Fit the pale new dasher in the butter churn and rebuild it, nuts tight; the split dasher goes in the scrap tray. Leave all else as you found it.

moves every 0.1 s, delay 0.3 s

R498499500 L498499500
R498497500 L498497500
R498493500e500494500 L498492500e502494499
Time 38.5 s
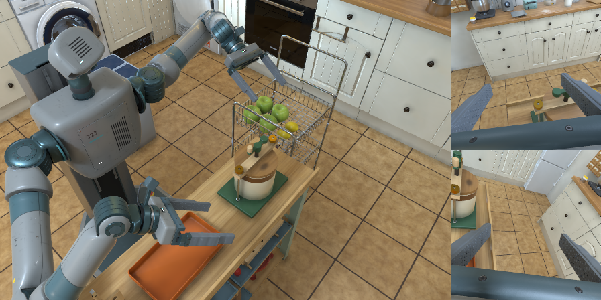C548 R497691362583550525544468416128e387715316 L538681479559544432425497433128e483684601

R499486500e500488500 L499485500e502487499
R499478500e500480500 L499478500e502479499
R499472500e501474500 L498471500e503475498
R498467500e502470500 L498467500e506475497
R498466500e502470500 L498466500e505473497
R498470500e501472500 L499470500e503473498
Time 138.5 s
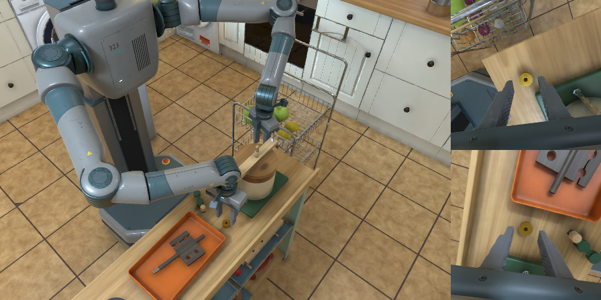C548 R501760405500600500416500555046e419681384 L537761490500600500556500417046e553651562

R499527500 L499527499
R499518500 L499518500
R499510501
hold
R499500501500500500460 L499500500499500499460
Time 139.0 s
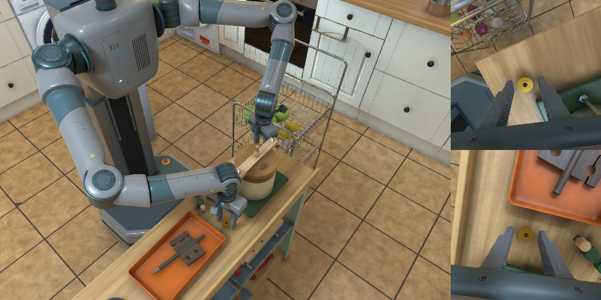C548 R501770405500600500416499555046e419686386 L537770490500600501556501417046e552657560

R499499500500500500460 L499499500499500500460
R499499500500500500460 L499499500500500500460
hold
L499499500500500500466
hold
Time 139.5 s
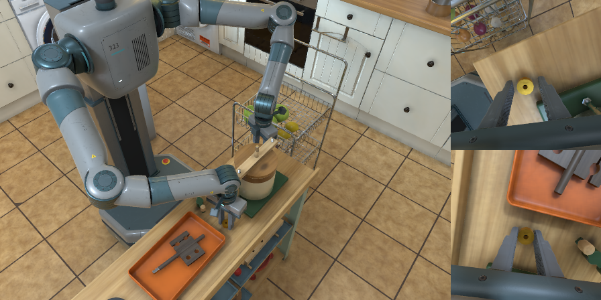C548 R501771405500600500416500555029e419687387 L537771490500600500556500417029e552657560

hold
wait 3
R499487500 L499486501
R499474500500497500500 L499472501500499500500e501482503
R499462501500487499500 L499454500500496500500
R499456502500475500500e503474493 L499442500500492500500
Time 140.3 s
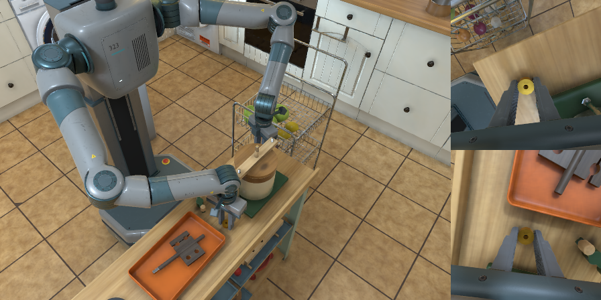C548 R501770405500600500416500555029e419686387 L537770490500600500556500417028e552657560

R499452502500462500500e504469493 L499433499500489500500
R500449503500452500500e506466494 L499430498501488500500
R501447505500445500500e506467495 L500429494501487500500
R502445507500441500500e509466497 L501430488501487500500
R503444510500438500500e510466499 L503434478500487500500
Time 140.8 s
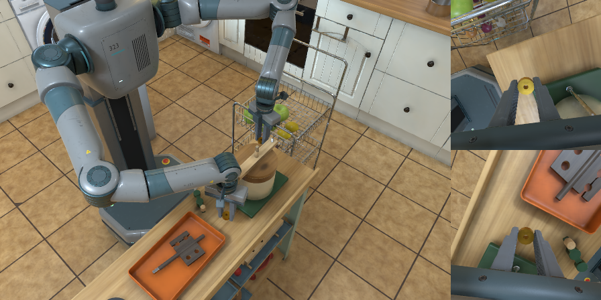C548 R501753405500600500402500521029e419676383 L537748490500600499565499424028e552643565

R505444513500437500500e511467501 L506440468500487500500
R506445517500437501500e514467504 L508449458500487500500
R508447520500438501500 L510460452500488500500
R510452525500439501500 L509473453500490500500
R512457529501441500500 L508484459500492500500
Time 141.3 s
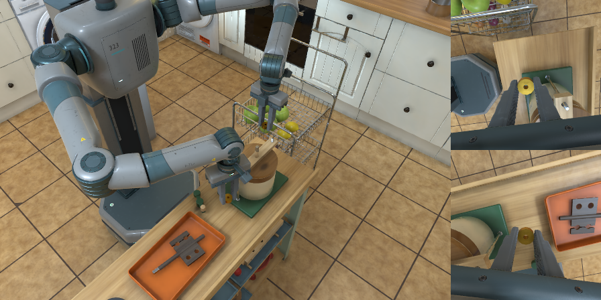C548 R503729410500600500426500433029e422662382 L539721478500600500579500439028e550629561

R513467531501447500500 L506497470
R513476531501454500500 L504506481499497499500
R512488530500463500500 L501508490
R511497527500471500500e519496514
R508506520500480500500e514501511
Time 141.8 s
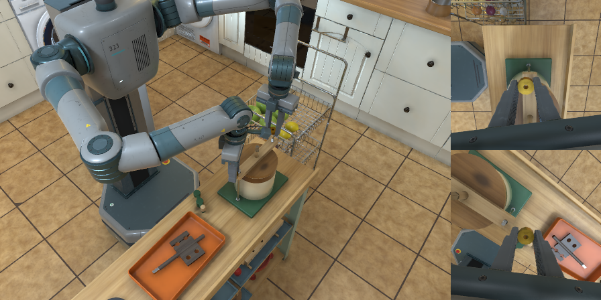C548 R509714422500600500494500400029e430653387 L543717464500600500584500446028e548628547

R505512514500488500500
R502511508
hold
R499501500500499499500
R498499500
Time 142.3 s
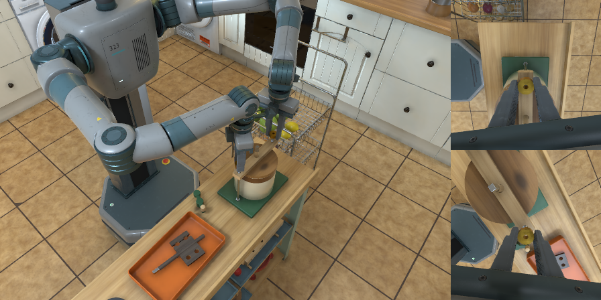C548 R512717429499600500517500402029e436653391 L543718464500600500584499446028e548628546

R498499500
hold
R499500500 L499500501
R499502500 L499502501
R499504500 L499504501
R498505501 L499504500
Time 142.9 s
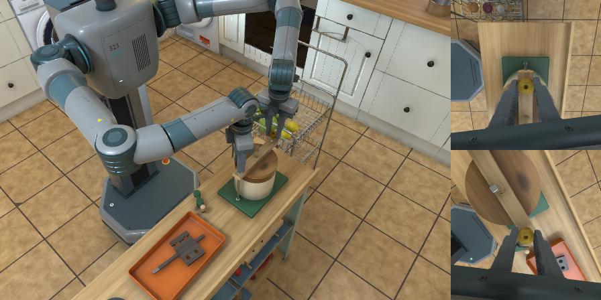C548 R512718428500600500518500402029e435653391 L543718464500600500584499446028e548628546

R498505501 L499505500
R498505501 L498505500
R499505500 L498505500
R499505500 L498505500
R499505500 L499505500
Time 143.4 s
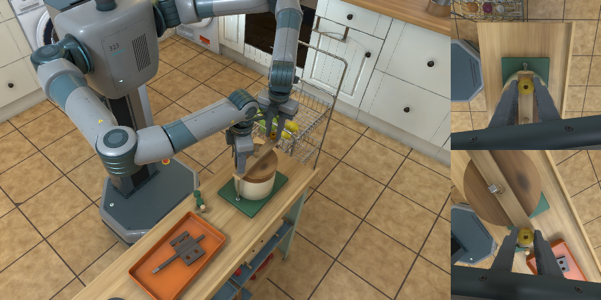C548 R512720429500600500518500402029e435655391 L543720464500600500584499446028e549630546

R499505500 L499505500
R499504500 L499504500
hold
hold
R499501500 L499502500
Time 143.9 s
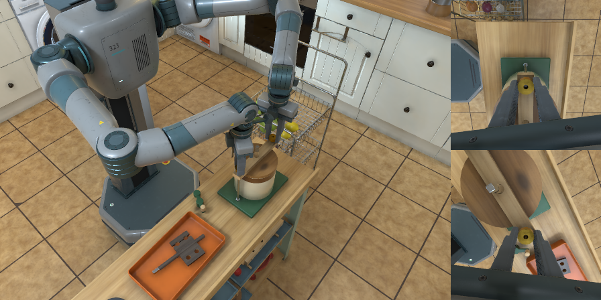C548 R512722429500600500518500402029e435656391 L543723464500600500584500446028e549631546

R499501500500504500500 L499502500500504500500
R499502500500524500500 L499502500500523500500
R499502500500547500500 L499502500500546500500
R499502500500565500500 L499502501500564499500e501507498
R499502500500573500500 L499502501500573499500
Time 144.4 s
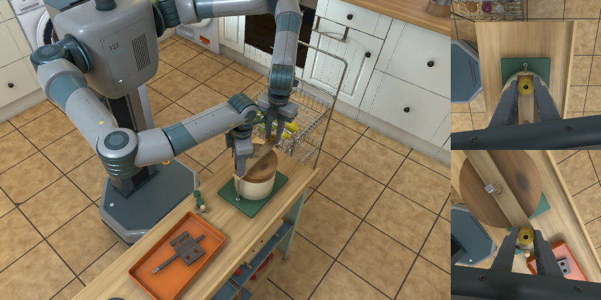C548 R512722429500600500512500401029e436657391 L543723464500600500581500441028e549631546

R499502500500576500500e501503501 L499502501500576499500
R499502500500576500500 L499502500500576499500
R499502500500576500500 L499502500500576499500
R499502500500576500500 L499502500500576499500
R499502501500577500500 L499502500500577499500e501508499
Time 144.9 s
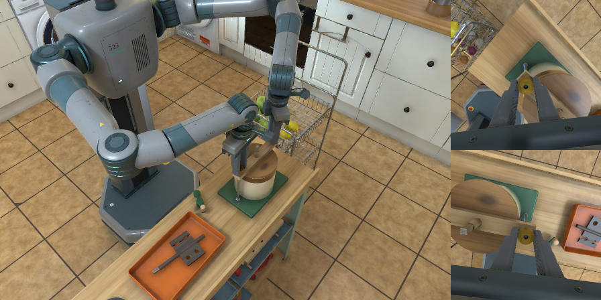C548 R512722428500600500425500434029e436658391 L543723464500600500497500400027e549634546

R499502501500577500500 L499502500500577500500
R499502501500577500500e502505502 L499502500500577500500
R499502501500576500500 L499502500500576500500
R499502501500576500500 L499502500500576499500
R499502501500576500500 L499502500500576499500e500506496
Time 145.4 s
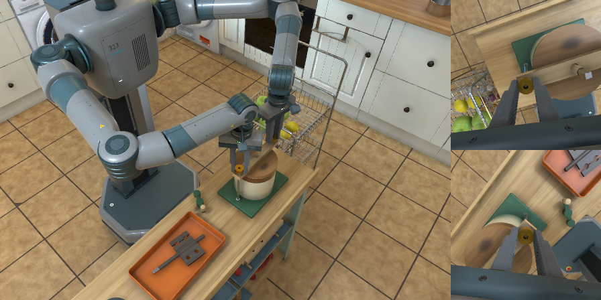C548 R512723428500600500406500535029e436660391 L543723464500600500411500455027e550637547

R499502501500576500500e500506501 L499502500500577499500
R499502500500576500500 L499502500501577499500
R499502500500577500500 L498502500500576499500
R499502500500577500500 L498502500500576499500
R499502500500577500500 L498502500500576499500
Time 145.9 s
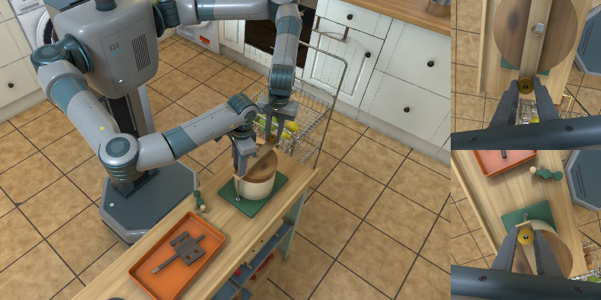C548 R512723428500600500485500599029e435662391 L543723464500600499418500557027e550638547

R499502500500576500500e501508502 L498502500500577499500e500505496
R499502500500576500500 L498502500500577499500
R499502500500576500500 L498502500500577499500
R499502500500577500500 L498502500500576499500
R499502500500577500500e500509502 L498502500500576499500
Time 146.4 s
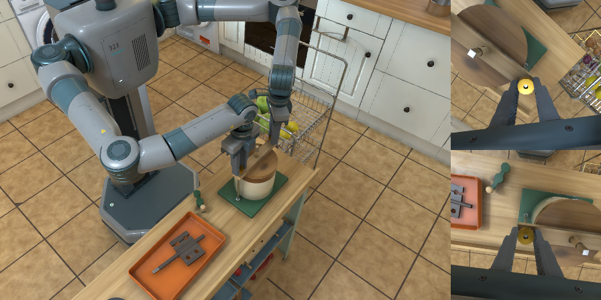C548 R512723429500600500580500560029e436665392 L543723464500600500510500599027e551640548

R499502500500576500500 L498502501500575499500
R499502500500564500500 L498502501500565499500
R499502500500548500510 L498502501501550500512
R499501500500529500500 L498501501501531500500e499500496
R499498500500513500500e501500501 L499499500500514500500
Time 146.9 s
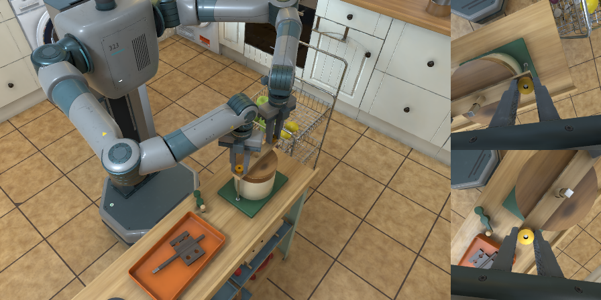C548 R512723429500600500592500461029e436668392 L543723464500600499591500541027e551642548

R498496501500486500500e500477496 L499496500500487499500
R498496501500459500500e500466495 L499496500500459499500
R498498500500439500500e499469495 L498498501500438500500
R499499500500429500500 L499499500499429500500
R499500499501426500500 L499500500499426500500
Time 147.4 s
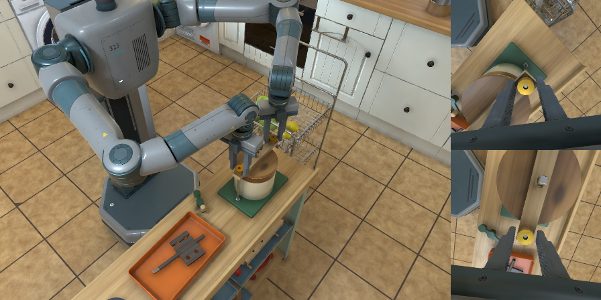C548 R512723429500600500589500454039e436664392 L543723464500600500595500532039e551641548

R499499500501424500500 L499499500499425500500
R499499500500424500500e500496500 L499499500500424500500
R499499500500424500500 L498499500500424500500
R498499500500425500500 L498499500500424501500
R498499500500425500500 L499499501499424500500e499496497
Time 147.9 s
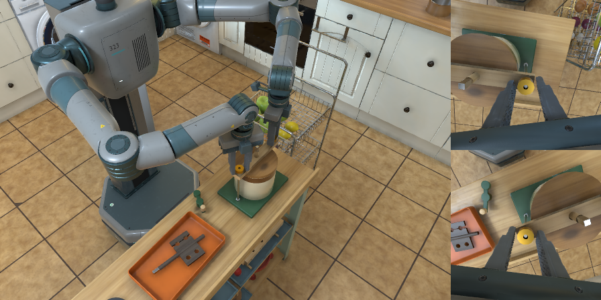C548 R512723429500600500585500552039e435659391 L543723464501600500521500598039e551641548

R499499500500425500500 L499499501499424500500
R499499500500424500500e500496500 L499499501499425500500
R499499501500424500500 L498499500499425500500
R499499501500424500500 L499499500499425500500e499496497
R499499501500424500500 L499499500500424500500
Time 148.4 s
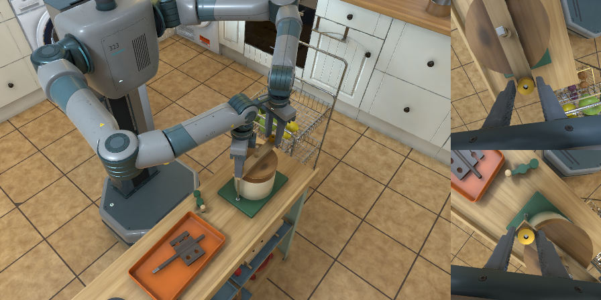C548 R512723428500600500495500600039e436658391 L543723464501600500424501565039e550639547

R499499500500424500500 L499499500500424500500
R498499500500425500500e500498500 L498499500500424500500e499497497
R498499500500425500500 L499499500499424500500
R499499500500425500500 L499499500499424500500e499495498
R499499500500424500500 L499499501499425500500
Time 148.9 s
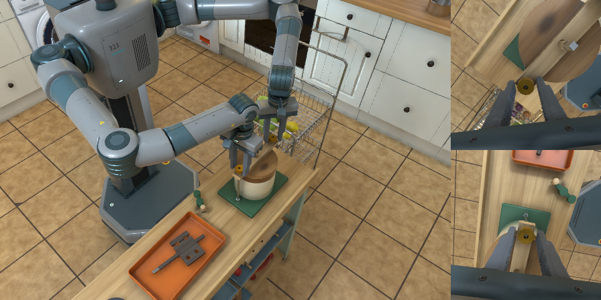C548 R512723429500600500410500543039e436656391 L543723464501600500407501464039e550637547

R499499500500424500500 L499499500500425500500
R498499500501424500500e500499500 L498499501500425500500e498494495
R498499500501424500500 L498499500500424500500
R499499500501425499500 L498498500499424500500
R499499500500425499500e501499500 L499498500499424500500e498493495
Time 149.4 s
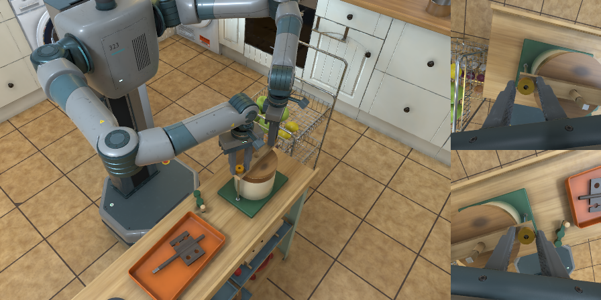C548 R512723429499600500426500433039e436655391 L543723464500600500497500400039e550635546

R499499501500433499500 L499499501500433500500
R499499500500445500500 L499499501500445500500
R499499501500463500500 L498499500500463500500
R499499500500480500500
L499499500500492500500
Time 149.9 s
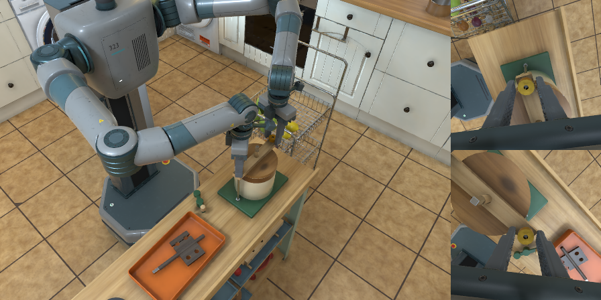C548 R512723429500600500504500400039e435655391 L543723464501600500576499435039e549631546

hold
hold
hold
R498499501500500500461 L499499500500500500461
hold
hold
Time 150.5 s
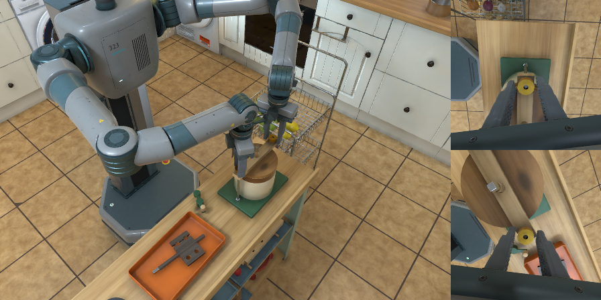C548 R512723428500600500522500402039e436655391 L543723464501600500586499449039e549631545

hold
R499499500500505500500 L499499500500506500500
R499500500500526500500 L499499500500526500500
R499500500500549500500e501501501 L499499500500549500500
R499500500500566500500 L499499500500566500500
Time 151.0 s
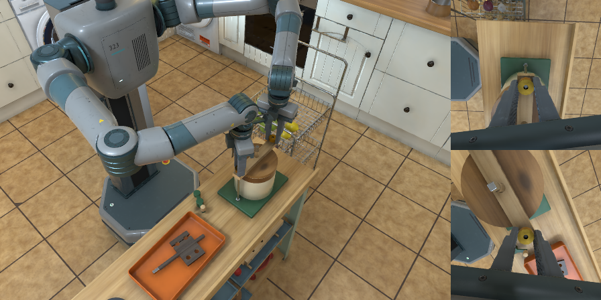C548 R512723429500600500519500402029e436655391 L543723464501600500584499446027e549631545

R499500500500573500500 L498499500500573500500e501507499
R499500500500575500500 L498499500500575500500
R499500500500576500500 L498499500500575499500
R499500501500576500500e501502501 L498499500500576499500
R499500501500576500500 L498499500501576499500
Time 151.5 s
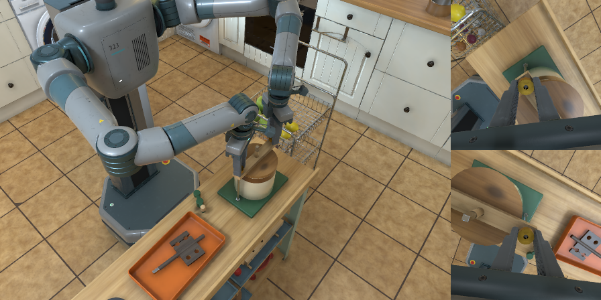C548 R512723428500600500441500419029e435655391 L543723464500600500519500402027e549633546

R499500501500575500500 L498499500501576499500e500506497
R499500501500575500500 L498499500500576499500
R499500501500575500500 L499499500500576499500
R499500501500576500500e502504502 L499499500501576499500
R499500501500576500500 L499499500501575499500
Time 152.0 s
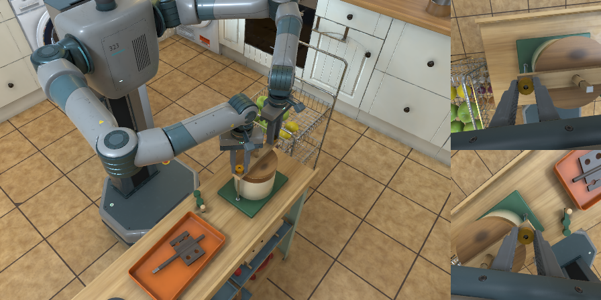C548 R512723428500600500401500512029e435656391 L543723464500600499423500437027e550636547

R499500501500576500500 L499499500500575499500
R499500500500576500500e501503501 L499499500500576499500
R499500501500576500500 L499499500500576499500e500506498
R499500500500575500500 L499499500500576499500
R499500500500575500500 L499499500500575499500
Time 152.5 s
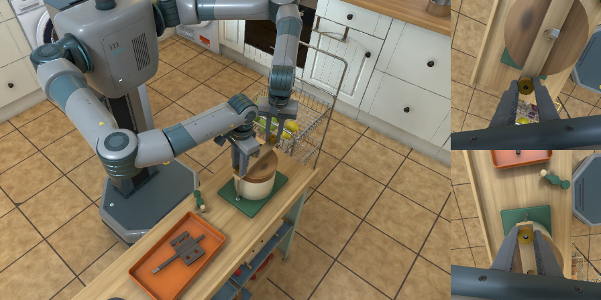C548 R512723428500600500464500593029e435657391 L543723464500600500407500537027e550639547

R499500500500575500500 L499499500500576499500e500504498
R499500500500576500500 L499499500500576499500
R499500500500576500500e502505502 L499499500500576499500
R499500500500576500500 L499499500500575499500
R499500500500576500500 L499499500500575499500
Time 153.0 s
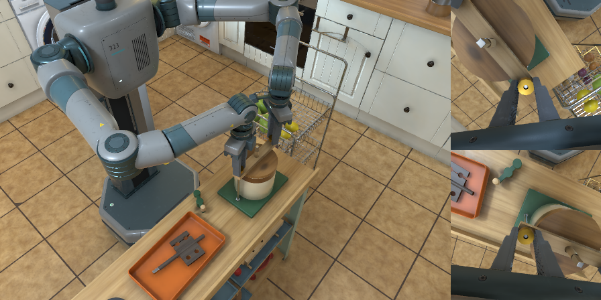C548 R512723429500600500564500577029e435659391 L543723464500600500489500599027e550641547

R499500500500576500500e502504502 L499499500500576499500e500504499
R499500500500574500500 L499499500500575499500
R499500500500564500500 L499499500500564499500
R499500500500550500510 L499499500499550499512
R499500500500531500500 L499499500499531500500
